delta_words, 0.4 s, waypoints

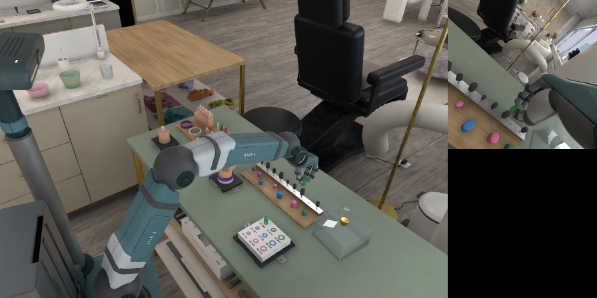R 263 762 864, 4 100 2, 82 -4 57, 11, tips 15 34 124, 24 60 126, 6 59 125. Camera 870, -1 59 81, 100 1 0

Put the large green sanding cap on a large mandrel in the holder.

R right 2 down 21 tipaway 0 close 11t501515495i498492497m500493497
